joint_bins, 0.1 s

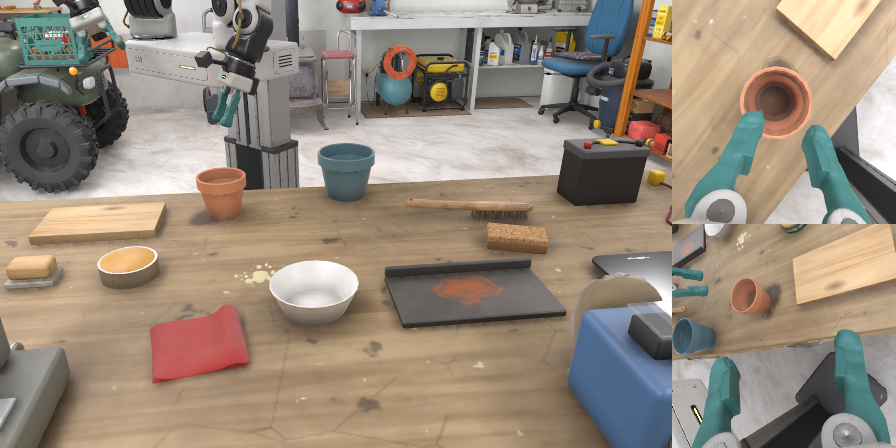R joints -25 -2 -10 145 78 38 85, 329 17 322, 20 69 -70, 74 -57 -35, 72. L joints 81 15 28 147 -129 -21 -123, 275 340 213, 38 -15 -91, -36 -93 0, 30. Torso joints 866. Camera 999 1201 498, -71 -56 -43, -62 79 0

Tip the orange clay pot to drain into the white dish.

122 127 122 128 127 128 129 255 128 128 128 128 129 128 127 107 121
